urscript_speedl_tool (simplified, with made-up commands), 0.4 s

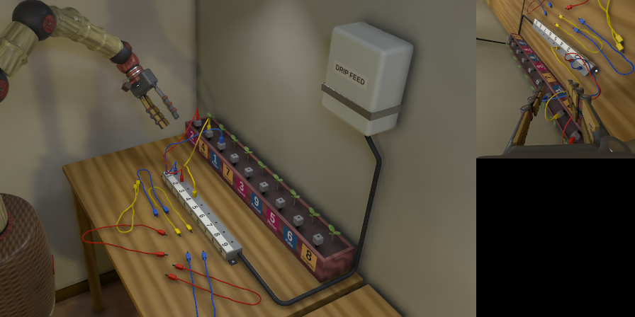R -216 904 1591, 60 72 -33, -69 68 23, 51. Base. Camera 1141, 2 56 83, 100 -3 0

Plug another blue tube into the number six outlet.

speedl(in_tool([0.114, -0.026, 0.070, -0.41, 0.26, 1.33]), a=5)
rq_move(157)
set_base([0.000, 0.000, 0.000])
